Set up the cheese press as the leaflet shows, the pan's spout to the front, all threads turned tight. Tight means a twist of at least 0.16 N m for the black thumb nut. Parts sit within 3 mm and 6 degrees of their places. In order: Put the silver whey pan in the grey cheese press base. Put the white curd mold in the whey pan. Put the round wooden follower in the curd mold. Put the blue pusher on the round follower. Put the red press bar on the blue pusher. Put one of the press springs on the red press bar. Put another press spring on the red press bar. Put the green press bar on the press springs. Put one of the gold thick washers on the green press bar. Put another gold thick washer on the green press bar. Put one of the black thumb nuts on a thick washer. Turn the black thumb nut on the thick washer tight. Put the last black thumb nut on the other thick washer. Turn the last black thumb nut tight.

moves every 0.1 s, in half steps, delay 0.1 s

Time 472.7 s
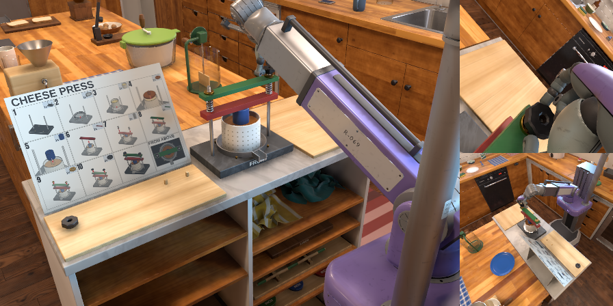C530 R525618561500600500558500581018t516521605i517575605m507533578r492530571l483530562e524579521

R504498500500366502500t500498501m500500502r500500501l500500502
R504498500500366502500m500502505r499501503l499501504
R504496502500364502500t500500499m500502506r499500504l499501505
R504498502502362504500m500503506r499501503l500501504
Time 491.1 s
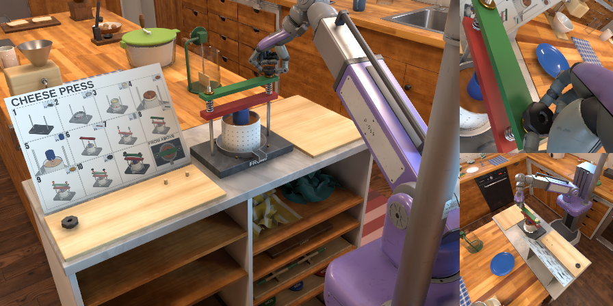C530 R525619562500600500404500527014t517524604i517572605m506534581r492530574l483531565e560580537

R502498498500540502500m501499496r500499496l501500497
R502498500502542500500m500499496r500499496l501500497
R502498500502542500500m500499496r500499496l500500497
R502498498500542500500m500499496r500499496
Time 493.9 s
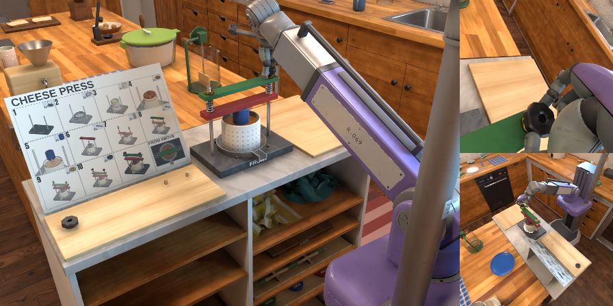C530 R525619561500600500536500593013t516525604i517572605m507533570r492529564l483531557e532581516

R502498498500522500500
Rt504518493i503482492
hold
hold
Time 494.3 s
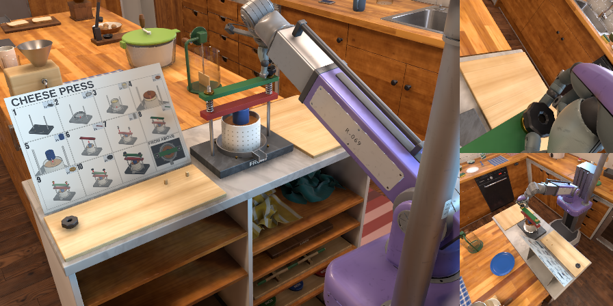C530 R525619561500600500546500589013t516525604i517572605m507533570r492529564l483531557e529581517

R502496500500514500500
R502496500500526500500
R502498500500522500500
hold
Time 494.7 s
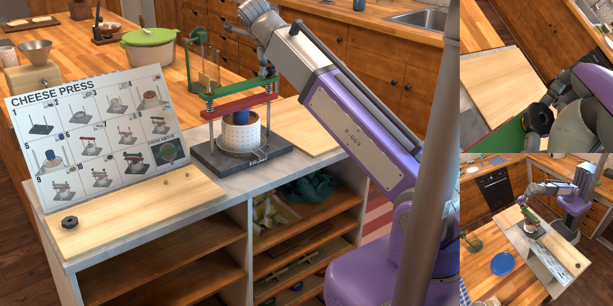C530 R525619561500600500555500584013t516525604i517572605m507533570r492529564l483531557e528581518

hold
R502496498500502500500
hold
R502498500500508500500
R502498500500516500500t505518493
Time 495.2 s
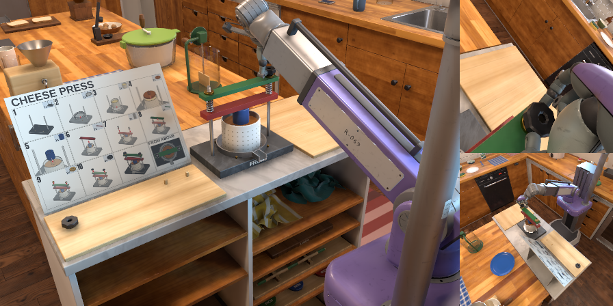C530 R525619561500600500557500582013t516525604i517572605m507533570r492529564l483531557e526580519

R502498498500518500500
hold
hold
hold
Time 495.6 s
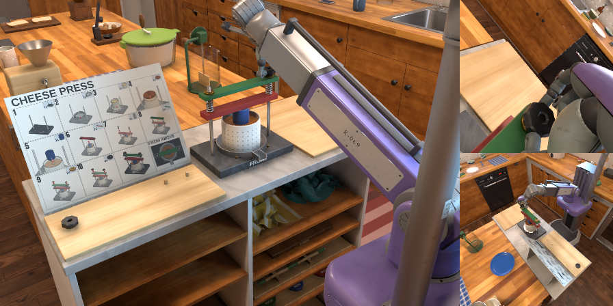C530 R525619561500600500563500578014t515524604i517573605m507533570r492529564l483531557e525580520

Rt503509497i501490496
Rt499500500i500499500r500499500
Rt500499500i500501500r500499500
Rr500500499
Rt501499500i500500499r500501500
Ri500500499
R502498500t499495502i499504499m500500501l500500501
Rt499491503i498507502m500501508r499501504l499501504
Rt500492503m500502509r499501506l500500508
Rt501496501i500502501m500502509l500501510
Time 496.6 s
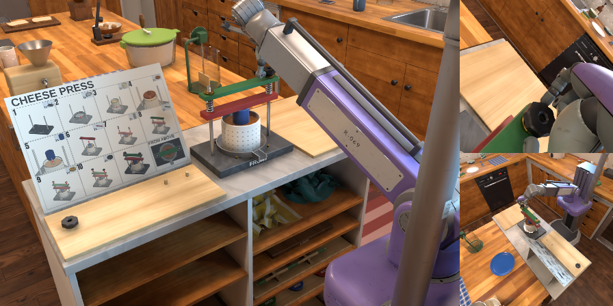C530 R525619561500600500564500577022t515519606i516578605m507533572r492529566l482531558e524580520

Rt501500500i500499500m499503508l500500506
Rm499502507r500501503l500501504
R504484500m500501506r500501503
R502462500r500501503l500501502
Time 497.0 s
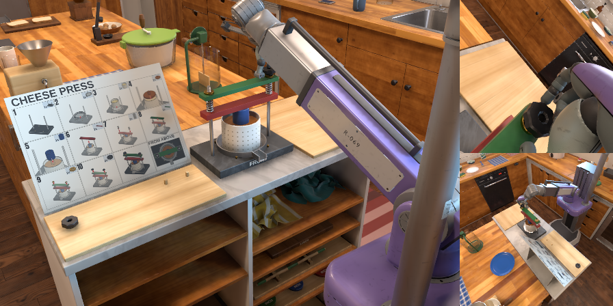C530 R525619561500600500564500577028t516515607i516580606m506536583r492531573l482531566e524580520

R493442493500492500500t500501500r500500502l500501502
R480436482500482500500r500500502
R460444466500470500500m500501500
R443458453500462500500r500500502l501500501
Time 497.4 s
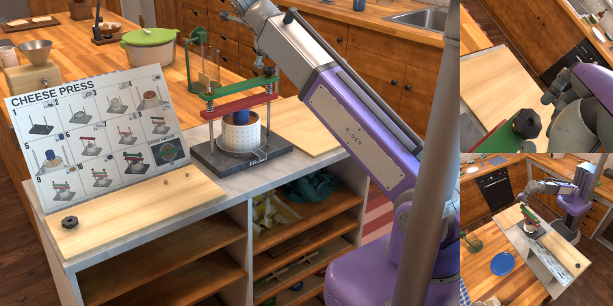C530 R523610560500600500560500580027t516516607i516580606m507536586r492531576l481533568e524572518

R430474443500458500500l501500502
R423486435500458502500
R421498433500458502500
R417504432498458502500
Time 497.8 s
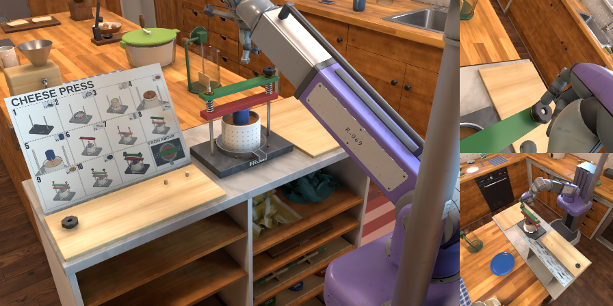C530 R510604550501600501537499593027t516516607i516580606m507537586r492531578l482533570e518568507

R415510430498458500500
R413514428498456500500
R412518426500456502500
R410520426498458502500
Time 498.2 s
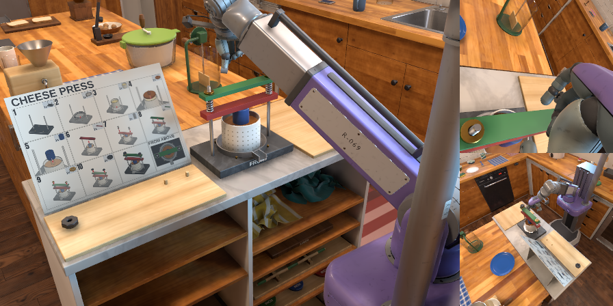C530 R493606536501600500509499600027t516517607i516580606m507537586r492531578l482532570e511569495

R408524425498458502500
R408528427498458502500
R408532425498456502500
R408534425498456502500
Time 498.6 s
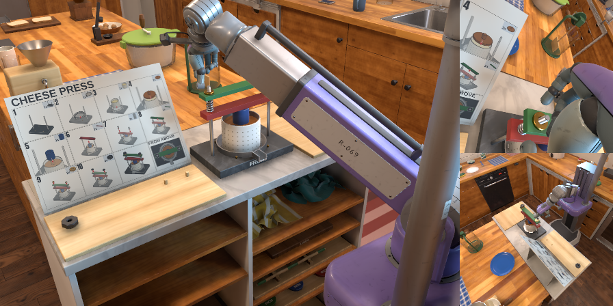C530 R475611522501600500481500598027t516517607i516580606m507537586r492531578l482532570e503573485

R408536425498456502500
R410536426498458502500
R411538428500458502500
R411540428500458502500
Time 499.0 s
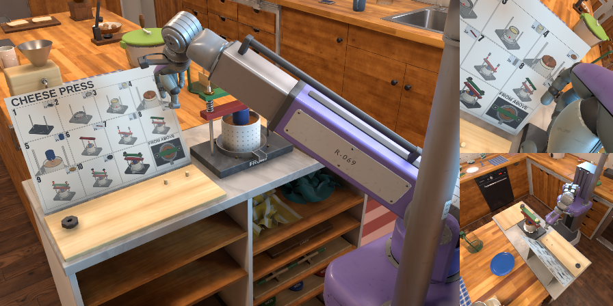C530 R457618507501600500453500588027t516517607i516580606m507537586r492531578l482532570e494579476

R411544428498456502500
R413546430498456502500
R415548432498456502500
R417548432498458502500
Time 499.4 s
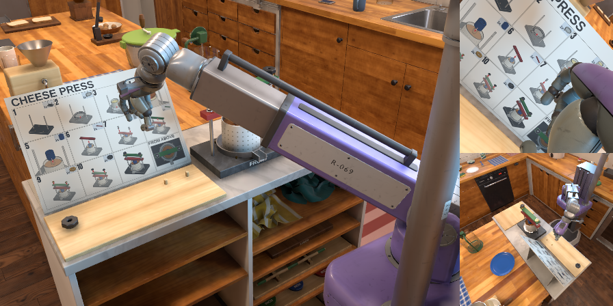C530 R440626494501600501430500572027t516517607i516580606m507537586r492531578l482532570e483586469

R417552434498458500500
R420552438498458500500
R422556439498456502500
R426558441498456502500
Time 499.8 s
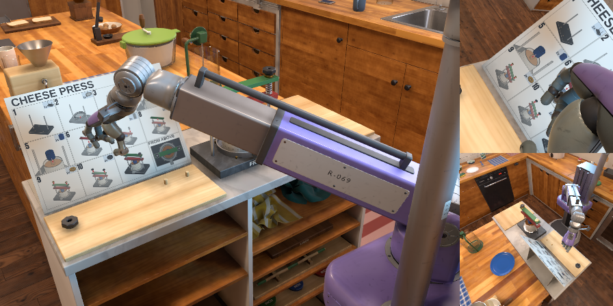C530 R423636481501600500413501549027t516517607i516580606m507537586r492531578l482532570e472593464

R432560444498458502500
R437562448498458502500
R443570455498458502500
R452574462498460502500
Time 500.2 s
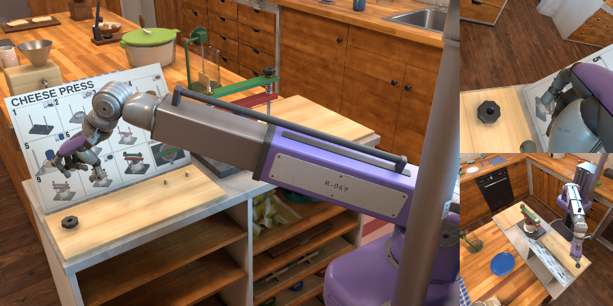C530 R409647469501600500403501522027t516517607i516580606m507537586r492531578l482532570e461603461

R465572473498468500500
R483564486498480500500
R496546496500490500500
R502522500500496502500
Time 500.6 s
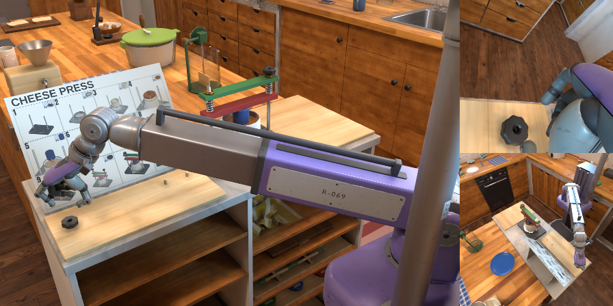C530 R402661463501600500400501501027t516517607i516580606m507537586r492531578l482532570e454614462

hold
hold
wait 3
R502496502
hold
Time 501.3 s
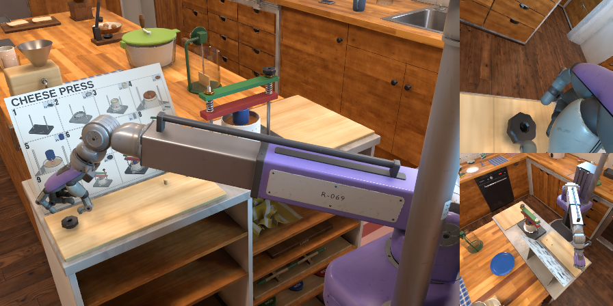C530 R402664463500600500400500499027t516517607i516580606m507537586r492531578l482532570e454617462

hold
hold
R502514500
R502528500
R502536500
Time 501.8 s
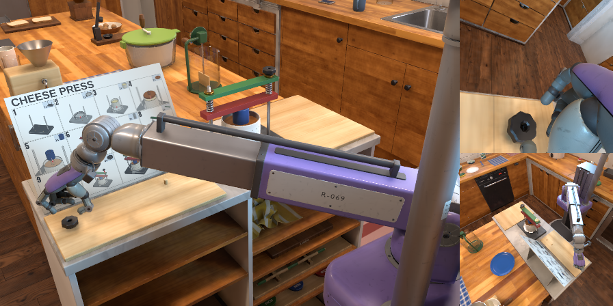C530 R402666464500600500400500499027t516517607i516580606m507537586r492531578l482532570e454618462

R502532502
R502528502
R502520500
R502508500
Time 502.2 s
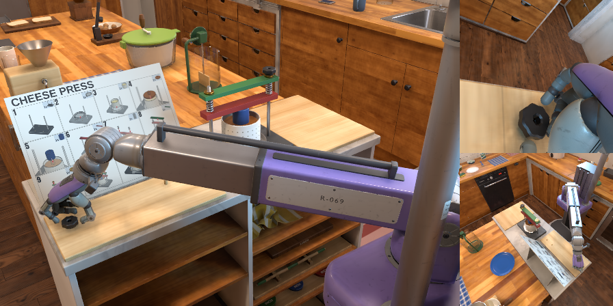C530 R401672464500600500400500499027t516517607i516580606m507537586r492531578l482532570e454624462

hold
hold
R502498500t501503499i501497499
Rt501505498i501495499
hold
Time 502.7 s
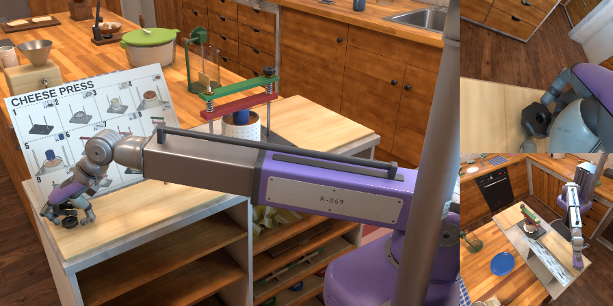C530 R401673464500600500400500499025t516518607i516578606m507537586r492531578l482532570e454625462

Rt500504498i500496499
Rt501504499i501495500
Rt501504499i501495500
Rt500501500i500499500
